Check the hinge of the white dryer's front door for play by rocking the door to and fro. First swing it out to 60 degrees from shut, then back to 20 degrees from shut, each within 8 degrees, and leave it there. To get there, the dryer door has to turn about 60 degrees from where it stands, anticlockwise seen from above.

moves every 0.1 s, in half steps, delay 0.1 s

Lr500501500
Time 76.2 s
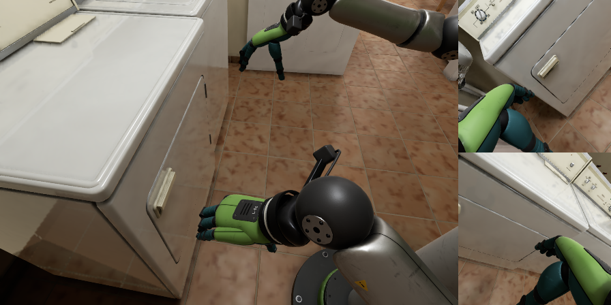C549 R523592407500600500410500544096t515488623i521606624m504606625r487607622l472604602e628562390 L505606296500600500590500455096t515512623i521394624m504394625r487393622l472396602e579580221

L499502504496504500500t500494501i500506501m500506500r500506500l500504502
L495504509490510503500t500489501i500511501m500512500r500512500l500509504
L490510515481518506500t500488501i500512501m500512500r500512500
L486516520471526509500t500488500i500512500m500512500r500512500
L481520527464534510500t500488500i500511500m500512500r500512500l501505503
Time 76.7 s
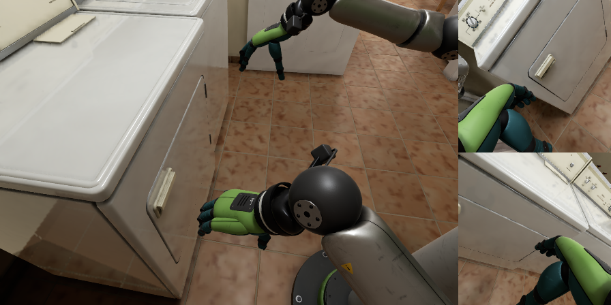C549 R523592407500600500410500544096t515488623i521606624m504606625r487607622l472604602e628562390 L504608298497599489584497447079t515500624i521407626m504406625r488406622l472404606e574580221

L479522533460540511500t500488500i500511500m500512500r500512500l501510503
L479528539456544514500t500488500i500511500m500512500r500512500l501512502
L479530539456542514500t500496500i500501500m500501500r500505500l500510501
L479532539455544513500t501484498i500507499m500503499r500504500l500508500
L479532539455544513500t500499500i500504500m500504500r500503500l500503500
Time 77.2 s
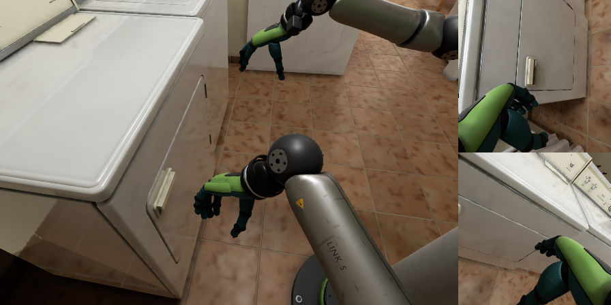C549 R523592407500600500410500544096t515488623i521606624m504606625r487607622l472604602e628562390 L497615305475586456560478423050t515485624i521420626m504420625r488422622l473418609e555578229

L479534539456544514500t500499500m500505500l500503500
L480534537456542514500t500496500i500503500m500501500
L480534535456544514500t500501500i500501500m500501500
L480534535455544513500i500499500
L479536535455544513500i500499500
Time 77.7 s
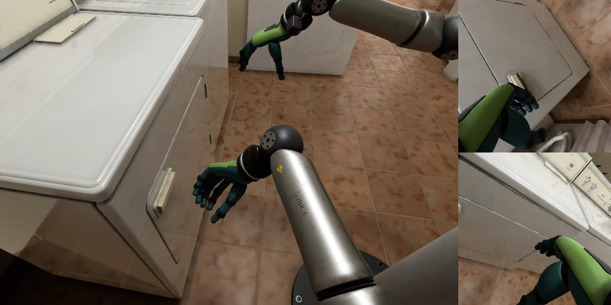C549 R523592407500600500410500544096t515488623i521606624m504606625r487607622l472604602e628562390 L489624315440554441528445421040t515480624i521426625m504424625r488424622l473422609e540577244

L479534535457544512500
L480534531457544512500
L478534530455544513500
L476532530455544513500
L474532529456544514500
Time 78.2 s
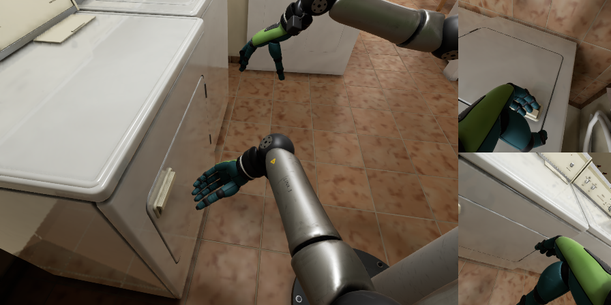C549 R523592407500600500410500544096t515488623i521606624m504606625r487607622l472604602e628562390 L481632325413521456508417445042t515482624i521425625m504425625r488424622l473422609e535575257

L471530526456542514500
L469530525455544513500
L468526522457542512500
L467522520462538511500
L468518518467534509500
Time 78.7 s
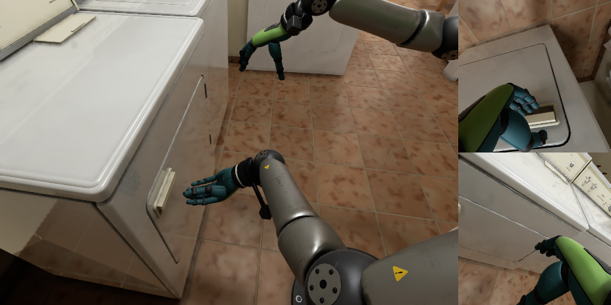C549 R523592407500600500410500544096t515488623i521606624m504606625r487607622l472604602e628562390 L473639331401499486504403477042t515482624i521425625m504425625r488424622l473422609e532573264

L469516514469530508500
L472512511476522506500
L475508510486514503500
L481504506493508502500
L488502504
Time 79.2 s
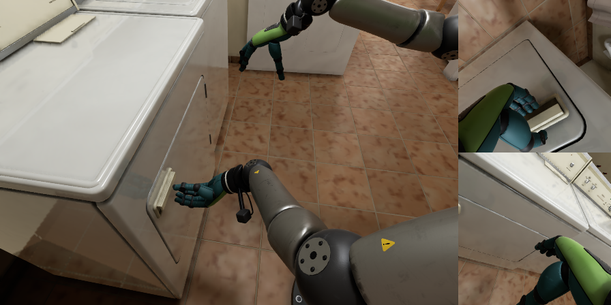C549 R523592407500600500410500544096t515488623i521606624m504606625r487607622l472604602e628562390 L465642336401493509507400499042t515482624i521425625m504425625r488424622l473422609e530571270

L492502504
hold
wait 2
L498500499
L494502500500502500500
L491504501
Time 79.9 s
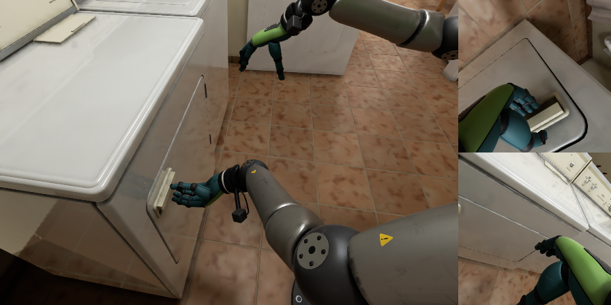C549 R523592407500600500410500544096t515488623i521606624m504606625r487607622l472604602e628562390 L464642336401493509507400499042t515482624i521425625m504425625r488424622l473422609e530571271

L489504500
L490502503
L489502502
L489502502
L490502503
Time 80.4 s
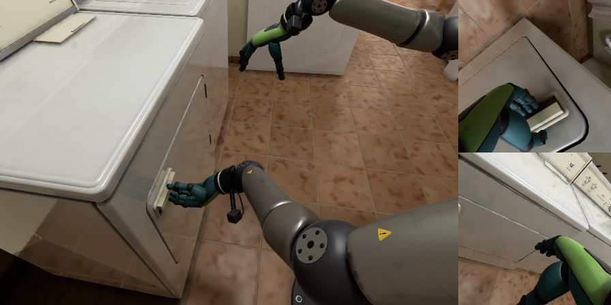C549 R523592407500600500410500544096t515488623i521606624m504606625r487607622l472604602e628562390 L460643336401493510507400499042t515482624i521425625m504425625r488424622l473422609e530571273

L490500503
L491500501
L491500501
L490500503
L489500502
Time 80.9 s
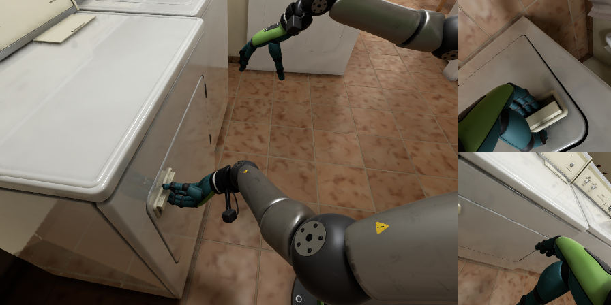C549 R523592407500600500410500544096t515488623i521606624m504606625r487607622l472604602e628562390 L458643337401493510507400498042t515482624i521425625m504425625r488424622l473422609e530570274

L489500502
L500498500
Li500499500
L501500498m500499501
hold
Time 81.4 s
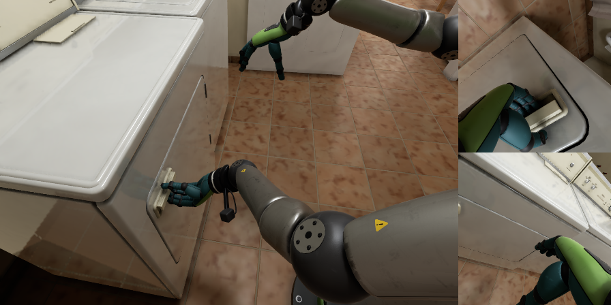C549 R523592407500600500410500544096t515488623i521606624m504606625r487607622l472604602e628562390 L457643337401493510507400498042t515482624i521425625m504425625r488424622l473422609e530570274

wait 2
Rt500505501i500495501m500495500r500495500l500497502 L498500499498500499500t500495500i500505500m500505500r500505500l500505500
Rt500510501i500490501m500489500r500490500l500492504
Rt500511501i500488501m500488500r500488500l500491504 Li500505500m500505500r500505500l500505500
Rt500513500i500488500m500488500r500488500l501492504 Lt500496500i500504500m500505500r500505500l500505500
Rt500512500i500489500m500488500r500488500l501494503 Li500504500m500505500r500505500l500505500
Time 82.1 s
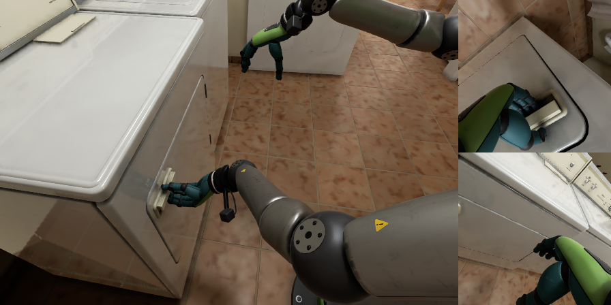C549 R523592407500600500410500544080t515499624i521594626m504595625r488595622l472596606e628562390 L457643337401493510507400499032t515477624i521430625m504431625r488430622l472428609e530570274

Rt500512500i500489500m500488500r500488500l500490502 Lt500497500i500504500m500505500r500505500l500505500
Rt500502500i500500499m500499500r500494500 Lt500496500i500505500m500505500r500505500l500505500
Rt500511500i500496500m500498500r500495500l500493500 Li500505500m500505500r500505500l500505500
Rt500501500i500498500m500497500r500498500l500499500 Lt500496500i500505500m500505500r500501500l500505500
Rt500503500i500495500m500495500r500497500l500497500 Lt500496500i500501500m500505500l500505500
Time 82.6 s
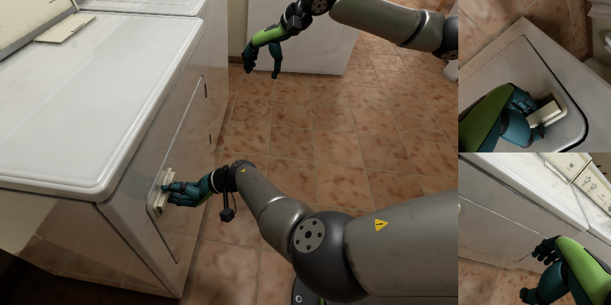C549 R523592407500600500410500544055t515514625i521583625m504585625r488582622l472584609e628562390 L457643337401493510507400499020t516472624i521437626m504438626r487436622l472436609e530570274

Ri500499500m500499500 Lt499496500i500499500m500501500l500503500
Rt501514498i500493499m500498499 Lt499500500i500502500m500501500r500501499l500501500
Rt500501500i500498500m500498500 Lt501488496i500509497m500505498r500503499l501502500
Rt500506499i500496500m500496500 L502498501t503475490i499516494m500509496r500504499
Rt499494501i500502501m500499501 L506498500500498500500t504466484i499520492m500511495r501505498l501504499
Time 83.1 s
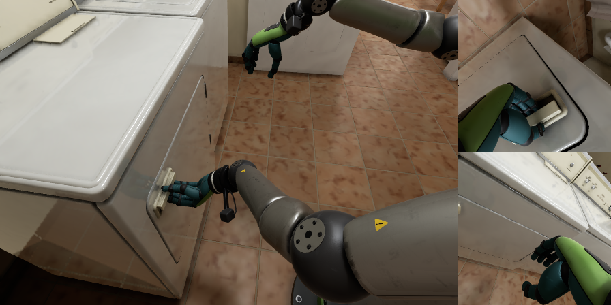C549 R523592407500600500410500544043t516521624i521577625m504580625r488580622l472581609e628562390 L457643337401493510507400499015t515469624i521438626m504440626r487436622l472437610e530570275

R499500497 L511498498r501505498
R494500487499496502500i500502500 L518500498501496498500i499520492m501510495
R487502472501490503500 L524500498t504469486
R477508453500484504500 L531500497503496499500t504468485r500504499l500503499
R470516438500478506500 L538502495503494499500
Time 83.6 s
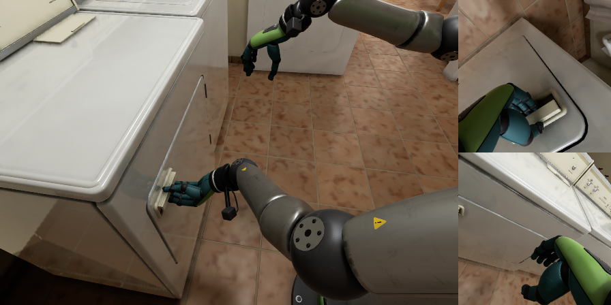C549 R520593403499600500408499539049t515515625i521579625m504579626r488580622l472581609e627563389 L458643337401493508507400500012t515466623i521438626m504441626r488436622l472436610e530571275

R466524430502476507500 L549502495501492498500
R463530428502474507500 L551500495501494498500
R461536428500474506500 L548500497501496496500
R464538431499474508500 L562500495i499519493r500504499l501503500
R466542432501474509500 L578500497500500496500
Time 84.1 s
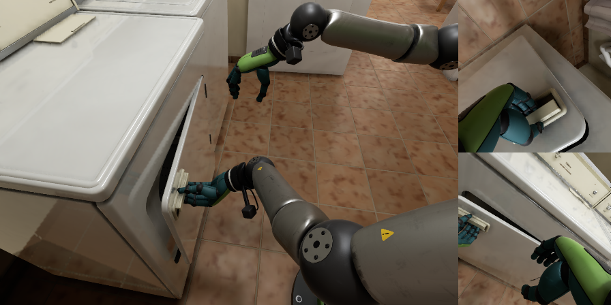C549 R511600386494600500402494519049t515515625i521579625m504579626r488580622l472581609e623565383 L469643336400493503507400501011t515466623i521439625m504442625r487437622l472437609e533573272

R465544434502474507500e478500479 L588498499500502494500m500510496r501506498
R467546434500474506500e474484495 L594498501500502494500
R468546437499474508500e472474507 L590498504500502496500i498518493m501512494r501509497l500502500
R468546441499476508500e466470505 L585498506500502496500
R473544447500478506500e463470497 L576498507
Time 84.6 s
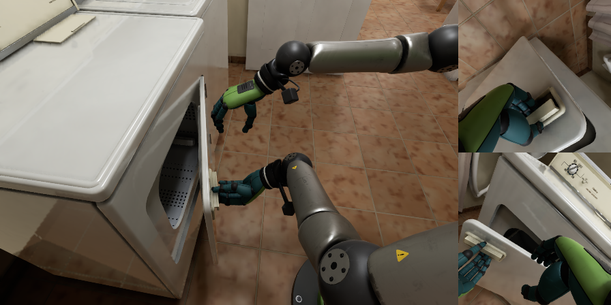C549 R501613365486599498401486491049t515515625i521579625m504579626r488580622l472581609e614561379 L495643337400498503502400501012t514466623i522439625m504439627r487435623l473440609e540578268

R479536460500482504500e468474494 L559498507501504498500
R486526474500488504500e477480494 L539498504501504498500t506468485m500515492l500502500
R492512486e488490498 L519498501
R498502495499498502500
hold
